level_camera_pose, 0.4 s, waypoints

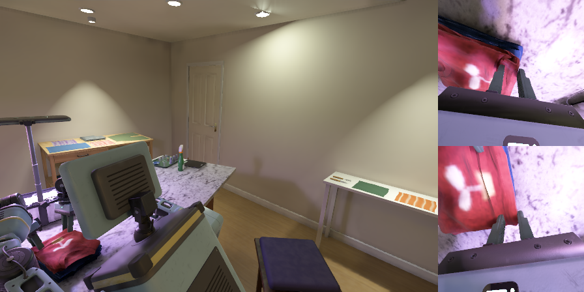R -667 655 893, 5 97 -22, -91 13 39, 25. L -714 656 778, 21 96 16, -91 13 41, 26. Base. Camera 727, 1 25 97, 100 -5 0
R333664473505597478409513539025 L322664445521596516409513541026 B500500500

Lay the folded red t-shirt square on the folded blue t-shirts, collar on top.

R333663473501598479409509539037 L321663445517597518409508541038
